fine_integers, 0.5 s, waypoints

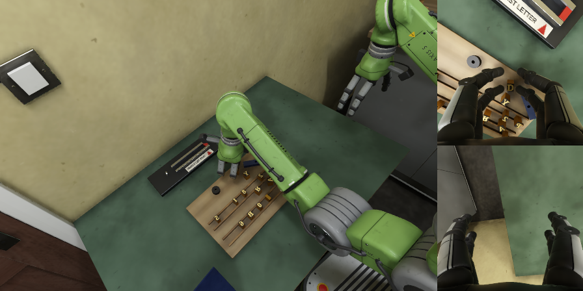R 421 -183 130, 0 0 -100, 0 100 0, 126, tips 18 -74 147, 18 74 147, -18 74 147, -18 -74 147. L 534 240 44, 12 10 -99, 63 -77 0, 21, tips 18 19 146, 18 -18 146, -18 -18 146, -18 18 146. Base. Camera 154 426 703, 56 -25 -79, -57 -81 -16
42079,-18328,12983,1,-31399,-1,12610,1842,-7382,14668,1842,7363,14674,-1842,7363,14674,-1842,-7363,14674,53428,23976,4431,-29011,-10365,-2204,2074,1842,1854,14640,1842,-1820,14622,-1842,-1820,14622,-1842,1822,14622,0,0,0

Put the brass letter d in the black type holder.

42122,-18371,13019,1,-31408,-3,12610,1842,-7381,14668,1842,7362,14675,-1842,7362,14675,-1842,-7362,14674,53456,23912,3814,-28991,-10501,-2114,1448,1842,1354,14640,1842,-1420,14622,-1842,-1420,14622,-1842,1422,14622,78,-36,-4
